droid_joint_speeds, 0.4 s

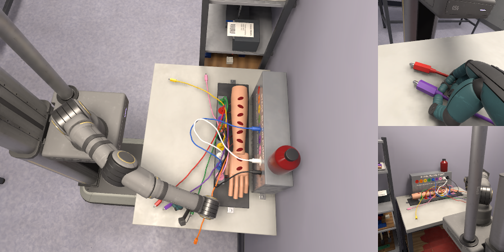R joints 44 75 35 53 145 -101 52, 401 -236 818, -33 -35 -88, -57 81 -11, 0, tips 15 31 90, 16 46 90, 6 37 60. Torso joints 551. Base. Camera 481 -314 1901, -3 35 -94, 100 7 -1

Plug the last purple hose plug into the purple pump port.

[-0.09, -0.30, 0.07, 0.20, -0.08, -0.14, -0.12, 1.00, -0.001, -0.004, 0.003, 0.000, 0.003, 0.003, 0.000, 0.000, -0.008, 0.000, 0.000, 0.000, 0.000]
